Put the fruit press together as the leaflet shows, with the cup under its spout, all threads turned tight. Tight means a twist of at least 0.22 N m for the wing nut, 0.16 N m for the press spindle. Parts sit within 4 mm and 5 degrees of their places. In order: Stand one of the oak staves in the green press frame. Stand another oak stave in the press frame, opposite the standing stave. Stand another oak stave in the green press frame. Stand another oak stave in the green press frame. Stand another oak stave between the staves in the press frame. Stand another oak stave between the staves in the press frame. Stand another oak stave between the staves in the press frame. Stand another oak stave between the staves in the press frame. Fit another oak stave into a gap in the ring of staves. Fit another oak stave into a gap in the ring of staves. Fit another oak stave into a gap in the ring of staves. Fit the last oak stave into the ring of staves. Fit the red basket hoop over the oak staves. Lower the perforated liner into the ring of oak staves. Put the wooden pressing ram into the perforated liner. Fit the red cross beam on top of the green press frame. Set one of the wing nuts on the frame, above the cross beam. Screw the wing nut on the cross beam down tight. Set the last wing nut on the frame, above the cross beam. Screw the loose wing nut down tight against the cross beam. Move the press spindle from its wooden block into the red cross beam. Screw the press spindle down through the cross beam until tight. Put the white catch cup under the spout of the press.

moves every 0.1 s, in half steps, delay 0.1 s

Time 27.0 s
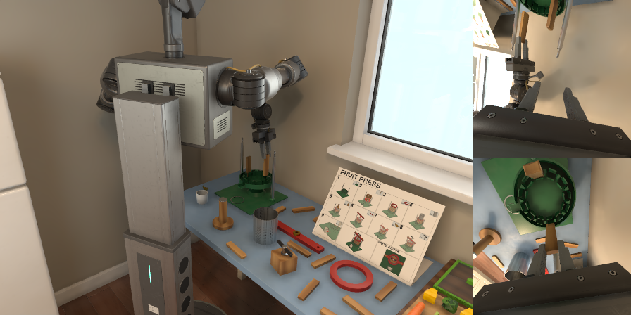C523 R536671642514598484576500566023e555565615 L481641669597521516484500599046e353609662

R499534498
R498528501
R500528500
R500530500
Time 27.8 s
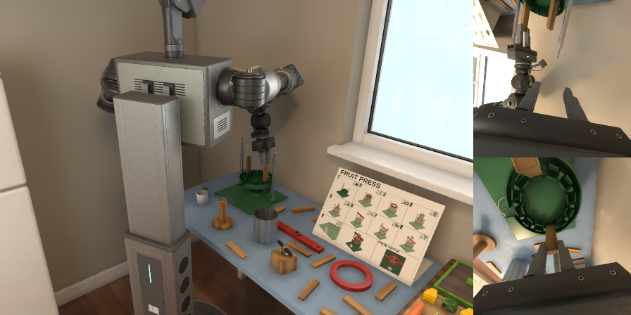C523 R536683642514598484576500566023e552575616 L481641669597521516484500599046e353609662

hold
R500502500
hold
R500502500500500500516
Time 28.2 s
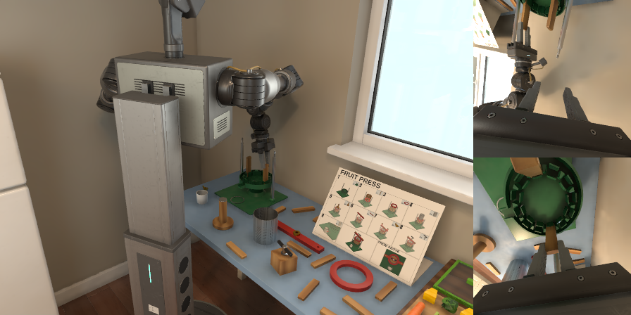C523 R536683642515598484575500566023e552575616 L481641669597521516484500599046e353609662

hold
hold
hold
hold
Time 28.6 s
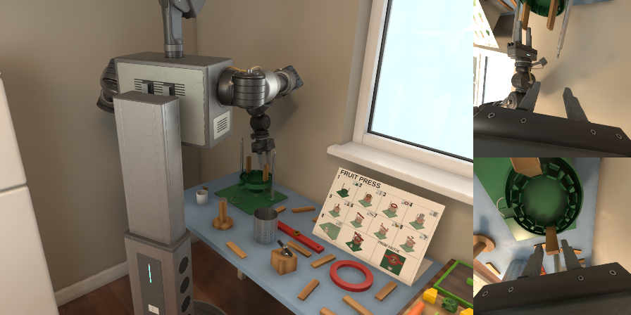C523 R536684642515598484575500566039e552575616 L481641669597521516484500599046e353609662

hold
hold
hold
hold
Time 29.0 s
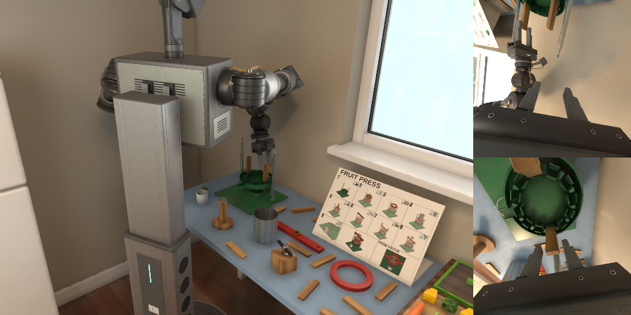C523 R536684642515598484575500566039e552575616 L481641669597521516484500599046e353609662

hold
R500484500
R497456500
R484422502504500505500
R462398507510500510500
R443386511517500515500
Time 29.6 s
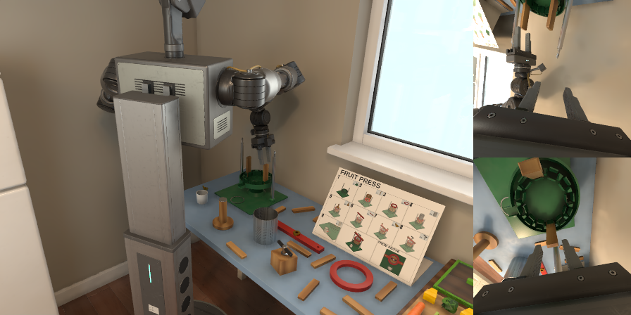C523 R534673643513598486576500566039e555565615 L481641669597521516484500599046e353609662

R433382514518500516500
R439396512517500515500
R452418510513500513500
R468448507507500509500
